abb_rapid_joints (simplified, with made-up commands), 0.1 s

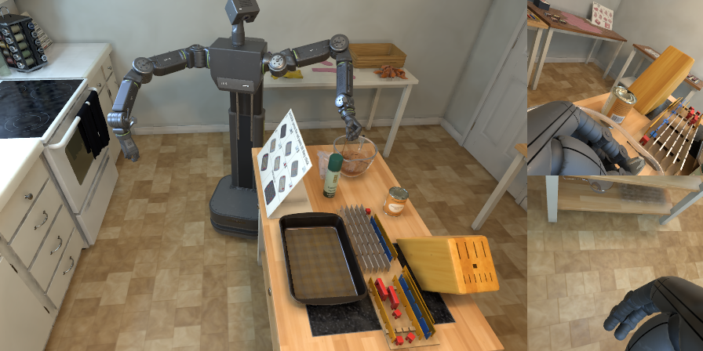R joints 95 42 -127 54 -60 62 124, 570 -395 950, -27 -44 -86, 43 74 -52, 30, tips 13 18 105, 20 60 105, 5 61 105, -8 34 55, -18 33 50. L joints 44 118 -83 111 137 18 49, 394 594 1095, 85 -31 -42, -28 -95 13, 0, tips 13 -33 104, 19 -41 105, 4 -42 105, -9 -36 47, -18 -36 43. Torso joints 801. Base. Camera 1678 447 1894, -75 -14 -64, -20 98 3
T_ROB_R: MoveAbsJ [94.6,41.6,-127.3,54.2,-59.8,62.4,124.1], v10, fine, tool0;
T_ROB_R: g_MoveTo 29.7;
T_ROB_R: Set_thumb [12.7,18.2,104.8];
T_ROB_R: Set_index [19.6,60.3,105.1];
T_ROB_R: Set_middle [5.1,60.6,104.9];
T_ROB_R: Set_ring [-8.1,33.5,55.3];
T_ROB_R: Set_little [-17.8,32.8,49.8];
T_ROB_L: MoveAbsJ [44.4,118.4,-83.2,111.2,136.7,17.5,49.5], v10, fine, tool0;
T_ROB_L: g_MoveTo 0.0;
T_ROB_L: Set_thumb [13.2,-32.9,103.5];
T_ROB_L: Set_index [19.4,-41.1,104.5];
T_ROB_L: Set_middle [3.6,-42.3,104.7];
T_ROB_L: Set_ring [-8.7,-35.9,46.8];
T_ROB_L: Set_little [-18.5,-35.5,43.0];
Set_torso [801.2];
Set_base [0.0,0.0,0.0];

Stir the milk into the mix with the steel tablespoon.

T_ROB_R: MoveAbsJ [94.7,41.6,-127.3,54.3,-59.8,62.4,124.2], v20, fine, tool0;
T_ROB_R: g_MoveTo 30.1;
T_ROB_R: Set_thumb [12.8,18.1,104.9];
T_ROB_R: Set_middle [5.2,60.1,105.8];
T_ROB_R: Set_ring [-8.1,33.4,55.1];
T_ROB_R: Set_little [-17.6,32.8,49.9];
T_ROB_L: MoveAbsJ [33.2,114.9,-72.2,111.5,147.7,21.1,42.2], v500, fine, tool0;
T_ROB_L: Set_thumb [15.5,-67.6,81.7];
T_ROB_L: Set_index [13.0,-17.8,88.9];
T_ROB_L: Set_middle [3.6,-29.7,96.5];
T_ROB_L: Set_ring [-8.8,-36.0,46.5];
T_ROB_L: Set_little [-18.1,-35.6,43.1];
